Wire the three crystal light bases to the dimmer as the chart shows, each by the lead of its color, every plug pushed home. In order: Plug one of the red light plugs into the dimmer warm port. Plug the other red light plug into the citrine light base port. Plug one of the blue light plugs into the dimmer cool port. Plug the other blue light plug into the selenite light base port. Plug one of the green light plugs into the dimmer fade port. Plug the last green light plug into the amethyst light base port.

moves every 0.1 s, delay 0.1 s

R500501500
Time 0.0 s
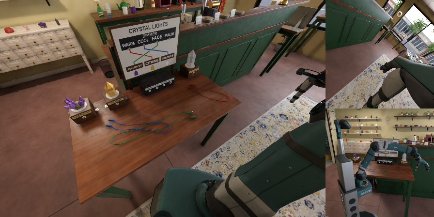C552 R669600352501600499576500565096t515488623i521606624m504606625e582540273

Rm500498500
Ri498500500m500481499
Ri496500500m500456485
Ri495500500m501444462
Rm502457456
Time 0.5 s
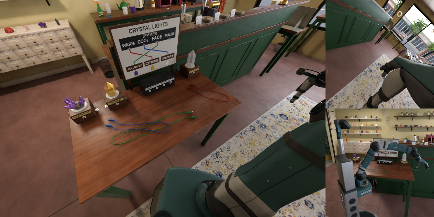C552 R669600352501600499576500565077t515488623i517605624m505554601e582540273

Ri498500500m502480467
hold
Rm501498493
Rm500500495
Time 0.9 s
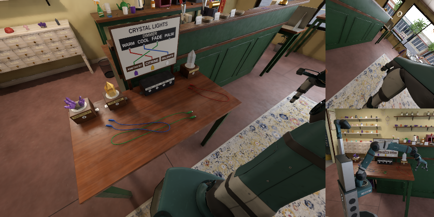C552 R669600352501600499576500565072t515488623i516605624m506543578e582540273

R500499500
R500494500e500493500
R500488500e500485500
R500482500e500480500
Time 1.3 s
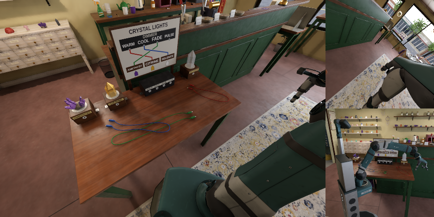C552 R669600352501600499576500565072t515488623i516605624m506544574e582540273

R500478500e499479499
R500476500e499479499
R500477499e499479499
R500479500e499479499
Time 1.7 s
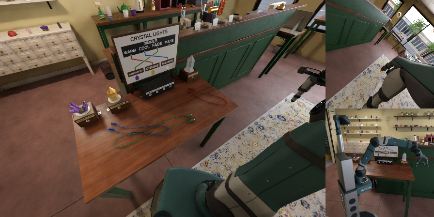C552 R669599351501600499576500565072t515488623i516605624m506544574e582540273

R500481500e500479500
R500481500e500479500
R500481500e500479500
R500480500e500479500
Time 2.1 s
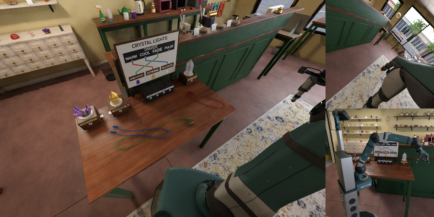C552 R669599352501600499576500565072t515488623i516605624m506544574e582540273

R500481500e500479500
R500481500e499479500
R500481500e499479500
R500482500e500479500
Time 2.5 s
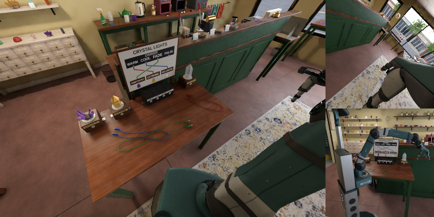C552 R669599352501600499576500565072t515488623i516605624m506544574e582540273

R500485500e500479500
R500491500e500484500
R499497500
hold
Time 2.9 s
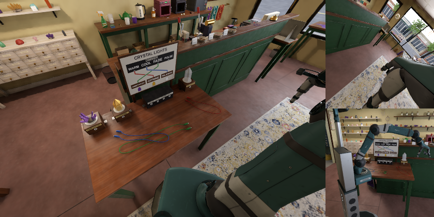C552 R669601352501600499576500565072t515488623i516605624m506544574e582540273

R500500500
hold
hold
R488506504501499500500t500507501i499494501
